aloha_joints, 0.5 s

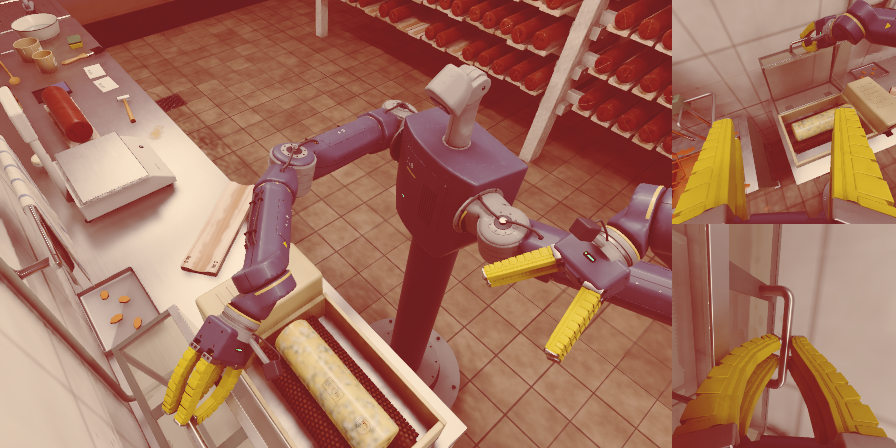R joints 106 -20 -86 46 -139 58 -46, 775 349 411, 78 46 -43, 44 10 89, 8. L joints 71 117 -9 131 -93 88 4, 287 474 540, 87 -2 -50, -4 -100 -3, 110. Camera 663 657 1102, -29 -60 -74, -90 43 0
[1.231, 2.044, -0.161, 2.284, -1.623, 1.540, 0.074, 1.00, 1.842, -0.341, -1.508, 0.811, -2.422, 1.012, -0.810, 0.07]

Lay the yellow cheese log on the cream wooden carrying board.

[1.230, 2.043, -0.160, 2.284, -1.623, 1.540, 0.074, 1.00, 1.842, -0.344, -1.509, 0.804, -2.420, 1.011, -0.813, 0.20]
